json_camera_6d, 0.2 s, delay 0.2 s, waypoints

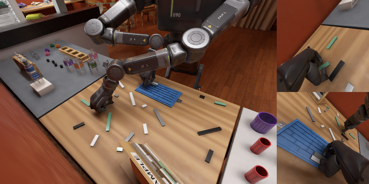R 66 -48 756, 16 63 76, -60 67 -44, 3, tips 18 33 106, 19 58 108, 7 45 64, -10 42 57, -22 41 52. L -167 75 658, 9 66 74, 88 -40 25, 10, tips 18 -29 107, 18 -64 108, 6 -44 74, -10 -40 66, -22 -39 59. Base. Camera 490, -6 -74 -67
{"right": {"position": [0.066, -0.048, 0.756], "rotation": [0.786, 0.387, -0.483, -0.599, 0.673, -0.435], "gripper": 0.003, "thumb": [0.018, 0.033, 0.106], "index": [0.019, 0.058, 0.108], "middle": [0.007, 0.045, 0.064], "ring": [-0.010, 0.042, 0.057], "little": [-0.022, 0.041, 0.052]}, "left": {"position": [-0.167, 0.075, 0.658], "rotation": [-0.466, -0.633, 0.618, 0.880, -0.403, 0.252], "gripper": 0.010, "thumb": [0.018, -0.029, 0.107], "index": [0.018, -0.064, 0.108], "middle": [0.006, -0.044, 0.074], "ring": [-0.010, -0.040, 0.066], "little": [-0.022, -0.039, 0.059]}, "base": [0.000, 0.000, 0.000]}

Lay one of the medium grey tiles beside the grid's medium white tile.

{"right": {"position": [0.067, -0.044, 0.757], "rotation": [0.785, 0.387, -0.484, -0.600, 0.671, -0.436], "gripper": 0.000, "thumb": [0.018, 0.037, 0.104], "index": [0.019, 0.054, 0.106], "middle": [0.007, 0.045, 0.064], "ring": [-0.011, 0.043, 0.057], "little": [-0.022, 0.041, 0.052]}, "left": {"position": [-0.168, 0.076, 0.659], "rotation": [-0.467, -0.633, 0.617, 0.880, -0.402, 0.252], "gripper": 0.008, "thumb": [0.018, -0.030, 0.107], "index": [0.017, -0.064, 0.108], "middle": [0.006, -0.044, 0.074], "ring": [-0.010, -0.040, 0.066], "little": [-0.022, -0.039, 0.059]}, "base": [-0.001, 0.000, 0.000]}
